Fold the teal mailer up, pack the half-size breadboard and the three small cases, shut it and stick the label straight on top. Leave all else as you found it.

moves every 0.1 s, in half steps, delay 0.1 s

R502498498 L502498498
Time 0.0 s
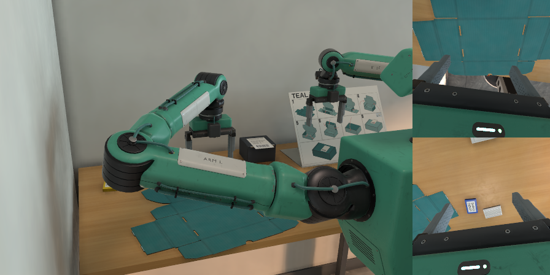C521 R603614577500600499596500527110e694571561 L503619512500600500596500528110e462584430

R502496498 L502494498
R504486499e498490500 L502486500e501486504
R504474499e498478500 L504474499e501472504
R504462497e498466502 L504462497e501462504
R502454498e496460503 L504452497e501456504
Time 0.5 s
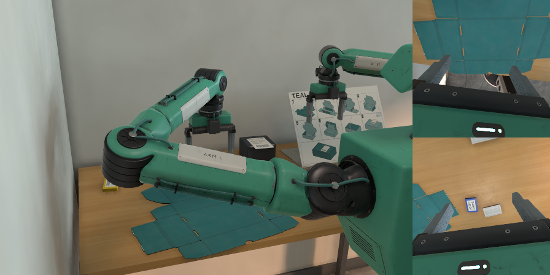C521 R603610577500600499596500527110e694569561 L503616512501600500596499528110e462581430

R502446498e496454501 L502444498e501450504
R502446498e496454501 L502446500e501450504
R504448497e498454500 L502448500e501452504
R504454499e498456500 L504454497e501454504
R502456500e498458500 L504454497e501454504
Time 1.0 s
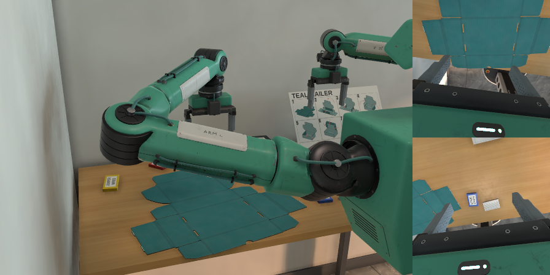C521 R603597577501600499596500527110e694557561 L503602512501600500596499528110e462569430

R502458498e498460502 L502458498e500456502
R502458498e498460502 L502456500e500454502
R504456499e498460502 L502456498e501454504
R504452499e498456500 L504452497e501452504
R504452497e498456500 L504452497e501454504
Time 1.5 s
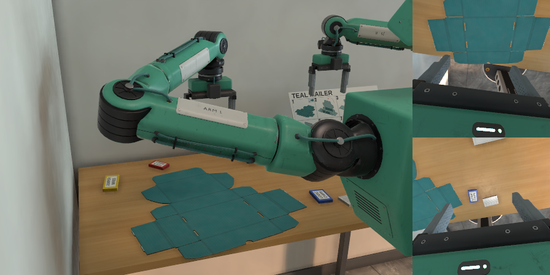C521 R603586577501600499596500527110e694545561 L502591512501600500596499528110e462558430

R502456498e498458500 L504456499e501456504
R502458498e496460503 L502456500e501456504
R502456498e498460502 L502454498e501454504
R504454497e498458502 L502452498e500452502
R504456497e498458502 L504456497e500454502
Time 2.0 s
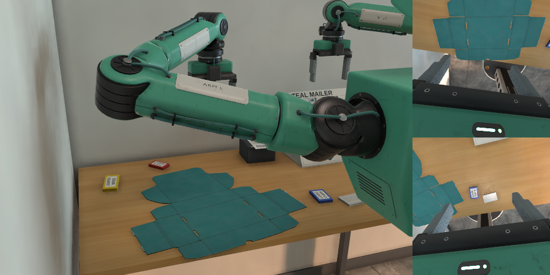C521 R603574577500600499596500527110e694534561 L503580512501600500596499528110e462547430

R504464499e498460502 L504464497e500456502
R504476499e498472502 L504476497e500468502
R502486500e498488502 L502486500
R502494498e498498500
hold
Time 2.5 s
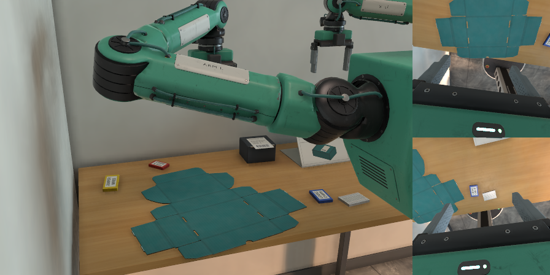C521 R603568577500600499596500527110e694525561 L503573512501600500596499528110e462538430

hold
hold
L529530518505526495480
L552562539513552490500
L563578550515566488500
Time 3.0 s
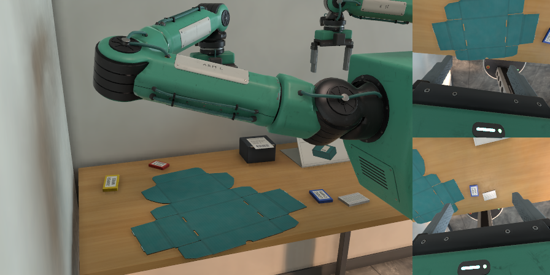C521 R603568577500600500596500527110e694525561 L506578515503600502599497516092e462538431

L563578550516566488500
L563578548516566488500e503496548
L563578546516566488500
R504498497 L565576546516568486500
L565576548516566486500
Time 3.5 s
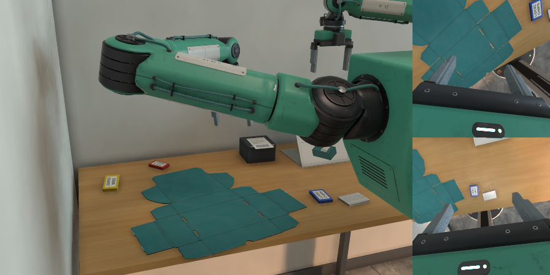C521 R603568577501600499596500527110e694525561 L521599528518598510590488457090e462538442

L563576548516566488500
L563578546516566488500
L563578546516566486500e516524585
L563576546516566486500e520530588
L563576544516566488500e524538590
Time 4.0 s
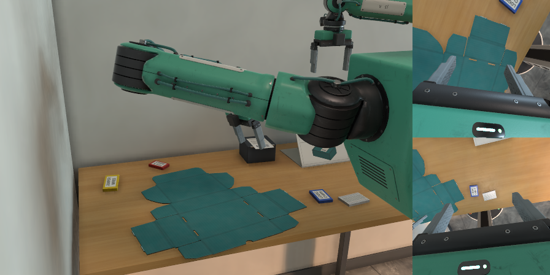C521 R603568577501600499596500527110e694525561 L537620541534594507548489413090e464543462

L563578544516566488500e531548593
L561578544516566488500e535558590
L556572541516560488500e535560580
L538546525511538490500e525542551
hold
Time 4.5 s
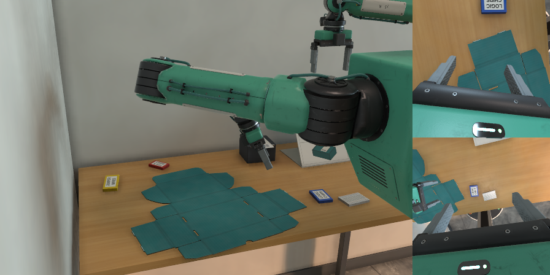C521 R603568577501600499596500527110e694525561 L552640552545589496493499400090e472555484

L504500499502502500500
hold
L502498498
Le498524498
Re496502501 L500498500e495546491
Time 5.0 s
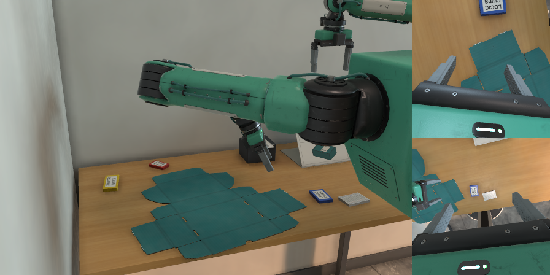C521 R603568577500600499596500527110e694524561 L553640553546589496491500400090e473557487

Le494554489
Le496558488
Le499554490
Le501556490
L502498500
